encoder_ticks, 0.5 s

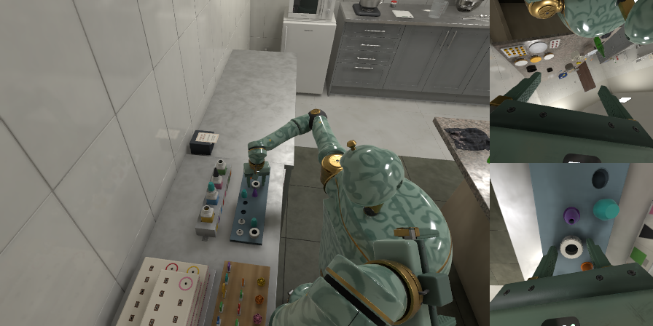R joints 95 99 -98 123 -124 92 -94, 335 -465 854, 0 0 -100, 100 1 0, 56. L joints 118 5 8 83 -132 -144 32, 183 264 1436, -84 -25 -48, -5 -84 54, 110. Torso joints 255. Base. Camera 483 421 1846, -8 -72 -69, -99 11 0
3125,3177,929,3446,633,3092,982,56,3393,2099,2144,2989,550,405,2409,110,255,0,0,2048

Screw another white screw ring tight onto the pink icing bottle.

3122,3176,924,3445,632,3081,988,33,3395,2099,2144,2988,550,406,2409,110,255,0,0,2048
